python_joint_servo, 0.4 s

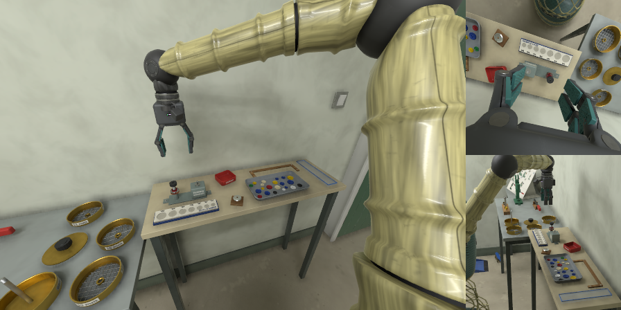R joints 151 24 50 102 -38 -78 57, 638 -50 250, 0 0 -100, 10 100 0, 74. Torso joints 437. Camera 134 -37 465, 82 -35 -46, -39 -92 0
arm.servo_j([2.641, 0.419, 0.868, 1.779, -0.655, -1.366, 0.996])
arm.gripper.move(0.074)
torso.move(0.437)

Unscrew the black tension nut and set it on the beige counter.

arm.servo_j([2.653, 0.284, 0.719, 1.757, -0.552, -1.219, 1.524])
arm.gripper.move(0.046)
